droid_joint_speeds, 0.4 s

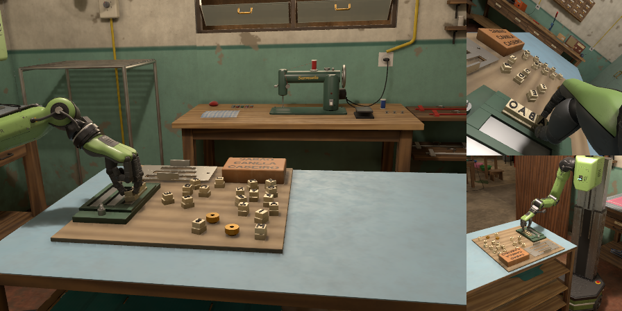R joints -9 20 116 -65 30, 457 -280 56, 13 -3 -99, 94 -32 14, 7, tips 15 32 125, 16 63 125, 7 44 71, -10 41 63. Torso joints 783. Base. Camera 576 -1283 407, 12 95 -27, 99 -13 -3

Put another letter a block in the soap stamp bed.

[0.16, -0.08, -0.08, -0.28, -0.17, 1.00, 0.000, 0.000, 0.000, 0.000, 0.000, 0.000, 0.000, 0.000, 0.000, 0.000, 0.000, 0.000, 0.000, 0.000, 0.000, 0.000]
